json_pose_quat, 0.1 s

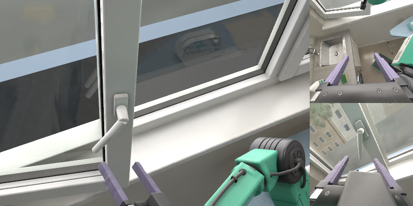R 516 -133 1451, 75 -65 -12, -59 -57 -57, 80. L 281 213 1426, 43 -41 -80, -78 -62 -10, 80. Camera 388 223 2154, 13 -60 -79, -95 -32 8
{"right": {"position": [0.516, -0.133, 1.451], "rotation": [0.033, 0.588, -0.462, 0.663], "gripper": 0.080}, "left": {"position": [0.281, 0.213, 1.426], "rotation": [0.089, 0.849, -0.425, 0.300], "gripper": 0.080}}

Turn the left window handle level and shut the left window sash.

{"right": {"position": [0.524, -0.129, 1.453], "rotation": [0.059, 0.596, -0.447, 0.665]}, "left": {"position": [0.281, 0.212, 1.426], "rotation": [0.089, 0.849, -0.426, 0.300]}}
